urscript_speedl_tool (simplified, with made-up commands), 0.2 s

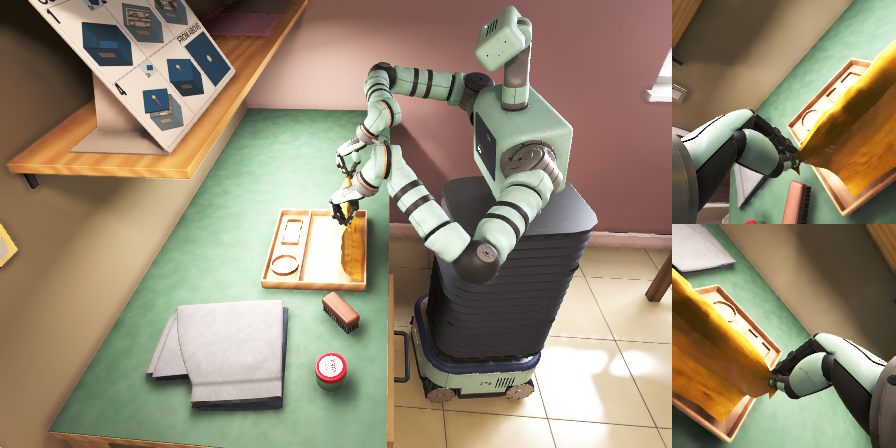R 18 668 1069, 1 100 1, -100 1 8, 0, tips 14 32 104, 18 41 105, 6 40 104. L 3 670 850, 1 100 0, 100 -1 -7, 0, tips 13 -28 104, 18 -38 104, 4 -35 103. Base. Camera 879, -2 63 78, 100 3 0

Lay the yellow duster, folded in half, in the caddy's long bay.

right: speedl(in_tool([0.002, 0.154, 0.117, 0.00, 0.00, 0.00]), a=5)
right: rq_move(255)
right: set_thumb([0.000, 0.000, 0.000])
right: set_index([0.000, 0.000, 0.000])
right: set_middle([0.000, 0.000, 0.000])
left: speedl(in_tool([0.001, -0.158, 0.116, 0.00, 0.00, 0.00]), a=5)
left: rq_move(255)
left: set_thumb([0.000, 0.000, 0.000])
left: set_index([0.000, 0.000, 0.000])
left: set_middle([0.000, 0.000, 0.000])
set_base([0.000, 0.000, 0.00])
